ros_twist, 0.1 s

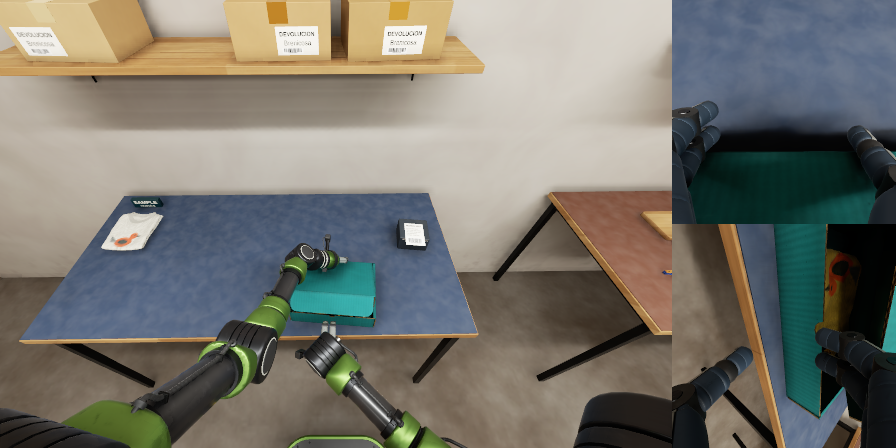R 428 22 78, 72 -3 -69, 69 -3 72, 53, tips 0 -36 146, 12 35 147, -12 34 147. L 735 26 73, 64 -6 -77, -15 -99 -5, 110, tips 0 64 145, 12 -63 146, -12 -63 147. Base. Head 0 48. Camera 113 0 953, 67 0 -74, 0 -100 0

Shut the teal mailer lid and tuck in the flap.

right_twist: {linear: {x: -0.001, y: -0.025, z: 0.082}, angular: {x: 0.00, y: 0.01, z: 0.04}}
right_gripper: {position: 0.057}
right_thumb: {thumb_x: 0.000, thumb_y: 0.000, thumb_z: 0.000}
right_index: {index_x: 0.000, index_y: 0.000, index_z: 0.000}
right_middle: {middle_x: 0.000, middle_y: 0.000, middle_z: 0.000}
left_twist: {linear: {x: 0.000, y: 0.000, z: 0.000}, angular: {x: 0.00, y: 0.00, z: 0.00}}
left_gripper: {position: 0.110}
left_thumb: {thumb_x: 0.000, thumb_y: 0.000, thumb_z: 0.000}
left_index: {index_x: 0.000, index_y: 0.000, index_z: 0.000}
left_middle: {middle_x: 0.000, middle_y: 0.000, middle_z: 0.000}
cmd_vel: {linear: {x: 0.000, y: 0.000}, angular: {z: 0.00}}
head: {pan: 0.00, tilt: 0.00}
